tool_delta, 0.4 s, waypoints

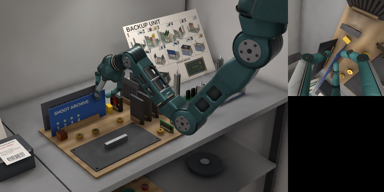R -159 706 1381, -38 90 22, 52 40 -76, 31, tips 0 -24 152, 20 12 152, -21 12 152. Base. Camera 816, 0 46 89, 100 1 0

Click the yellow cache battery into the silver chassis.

R485433374496502507516t500492500i507504500m493504500 B500500500
